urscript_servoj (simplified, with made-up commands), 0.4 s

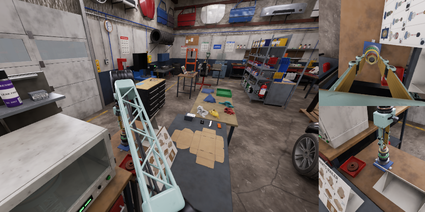R joints 43 62 64 0 54 -132, 766 -677 247, 0 0 -100, -100 0 0, 51. Torso joints 287. Camera 16 126 989, 36 -83 -43, -92 -40 0
servoj([0.7430, 1.0757, 1.1229, -0.0008, 0.9435, -2.3113])
rq_move(181)
set_torso([0.287])

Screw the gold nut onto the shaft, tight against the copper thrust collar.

servoj([0.7430, 1.0758, 1.1228, -0.0009, 0.9438, -2.3051])
rq_move(221)
